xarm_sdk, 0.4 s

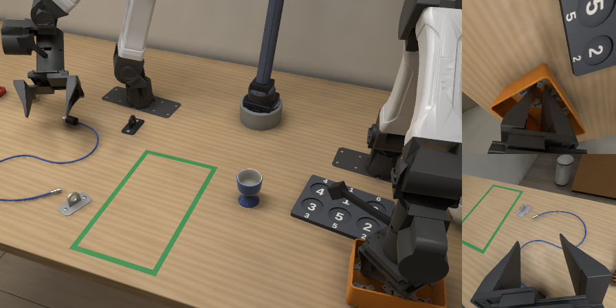R 303 -353 111, 67 40 -63, 56 -82 7, 75. L 339 330 20, 1 0 -100, -82 58 -1, 19. Camera 857 317 662, -69 -32 -65, -42 91 0
right.set_servo_cartesian([303.0, -352.9, 110.7, 173.9, -50.8, 39.1])
right.set_gripper_position(850)
left.set_servo_cartesian([338.7, 330.0, 20.5, -179.3, 0.5, -125.2])
left.set_gripper_position(214)

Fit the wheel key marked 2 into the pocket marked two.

left.set_servo_cartesian([338.5, 330.1, 16.0, -179.6, 0.3, -125.1])
left.set_gripper_position(0)
